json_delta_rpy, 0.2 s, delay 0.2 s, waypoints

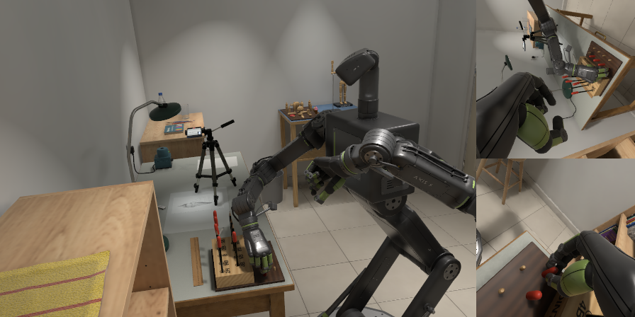R 425 15 44, -1 -2 -100, -4 100 -2, 4, tips 15 36 124, 24 56 125, 6 54 126, -10 40 59, -21 40 54. L 373 263 401, 65 -18 -74, 28 96 2, 10, tips 18 -29 106, 18 -64 108, 7 -44 74, -10 -40 66, -21 -39 60. Base. Camera 788 1033 837, -27 -90 -34, -94 32 -8

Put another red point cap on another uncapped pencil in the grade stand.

{"right": {"position": {"x": 0.0, "y": -0.2, "z": 11.0}, "rotation": {"roll": 0.3, "pitch": 0.1, "yaw": 0.7}, "grip": 0.00, "thumb": {"thumb_x": 1.0, "thumb_y": 12.0, "thumb_z": -4.0}, "index": {"index_x": -1.4, "index_y": -6.1, "index_z": -2.1}, "middle": {"middle_x": 0.4, "middle_y": -5.3, "middle_z": -1.9}, "ring": {"ring_x": 0.0, "ring_y": 1.0, "ring_z": -2.1}, "little": {"little_x": 0.1, "little_y": 1.0, "little_z": -1.3}}, "left": {"position": {"x": 0.4, "y": 0.1, "z": 0.1}, "rotation": {"roll": 0.2, "pitch": -0.1, "yaw": 0.0}, "grip": 0.11, "thumb": {"thumb_x": 0.0, "thumb_y": 0.2, "thumb_z": 0.0}, "index": {"index_x": 0.0, "index_y": 0.1, "index_z": -0.1}, "middle": {"middle_x": 0.0, "middle_y": 0.5, "middle_z": -0.4}, "ring": {"ring_x": -0.1, "ring_y": 0.0, "ring_z": 0.1}, "little": {"little_x": 0.3, "little_y": 0.0, "little_z": 0.0}}, "base": {"forward": 0.1, "left": 0.3, "turn_left": 0.0}}
